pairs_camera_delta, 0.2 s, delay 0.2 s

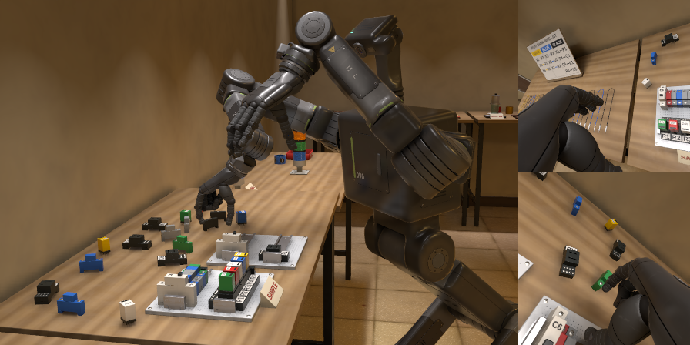R -111 120 1450, 2 98 18, -98 -2 21, 36, tips 15 12 124, 15 82 125, 7 43 72, -10 40 62, -22 39 56. L 8 -47 1044, 2 98 20, 92 -10 39, 96, tips 15 12 123, 21 -106 124, 4 -106 125, -13 -107 122, -28 -104 102. Base. Camera 502, -3 -98 -20

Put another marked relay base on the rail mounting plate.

R: position x=-102 y=-4 z=+36 rotation rx=+0.5 ry=-0.9 rz=-0.2 grip=+1 thumb thumb_x=+0 thumb_y=-1 thumb_z=+0 index index_x=+0 index_y=+1 index_z=+0 middle middle_x=+0 middle_y=+0 middle_z=+2 ring ring_x=+0 ring_y=+0 ring_z=+3 little little_x=+1 little_y=+0 little_z=+2 | L: position x=-1 y=+0 z=+1 rotation rx=-0.1 ry=+0.0 rz=+0.0 | base forward=+0 left=+0 turn_left=+0.0
